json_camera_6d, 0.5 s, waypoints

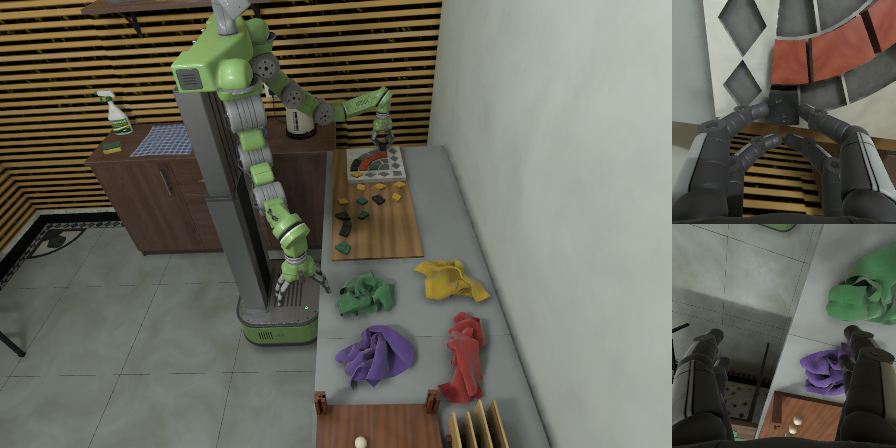R -99 204 1193, 7 74 67, 96 -24 17, 126, tips 18 -74 147, 18 74 147, -18 74 147, -18 -74 147. L 233 -405 2003, 6 73 68, -99 13 -5, 29, tips 18 21 147, 18 -24 147, -18 -9 142, -18 8 142. Base. Camera 1129, -6 -73 -68
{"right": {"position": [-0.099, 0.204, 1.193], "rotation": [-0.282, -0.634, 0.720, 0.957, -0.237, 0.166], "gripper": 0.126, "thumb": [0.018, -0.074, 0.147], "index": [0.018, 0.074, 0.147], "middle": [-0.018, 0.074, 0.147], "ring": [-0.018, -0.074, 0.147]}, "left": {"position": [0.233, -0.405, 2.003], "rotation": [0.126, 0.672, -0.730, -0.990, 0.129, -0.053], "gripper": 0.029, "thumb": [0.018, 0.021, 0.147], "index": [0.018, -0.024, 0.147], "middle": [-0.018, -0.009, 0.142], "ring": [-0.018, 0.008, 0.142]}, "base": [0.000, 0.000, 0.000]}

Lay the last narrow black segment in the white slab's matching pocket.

{"right": {"position": [-0.099, 0.204, 1.193], "rotation": [-0.282, -0.635, 0.719, 0.957, -0.237, 0.166], "gripper": 0.126, "thumb": [0.018, -0.074, 0.147], "index": [0.018, 0.074, 0.147], "middle": [-0.018, 0.074, 0.147], "ring": [-0.018, -0.074, 0.147]}, "left": {"position": [0.234, -0.396, 2.009], "rotation": [0.125, 0.672, -0.730, -0.990, 0.129, -0.051], "gripper": 0.014, "thumb": [0.018, 0.011, 0.143], "index": [0.018, -0.008, 0.142], "middle": [-0.018, -0.008, 0.142], "ring": [-0.018, 0.008, 0.142]}, "base": [0.000, 0.000, 0.000]}
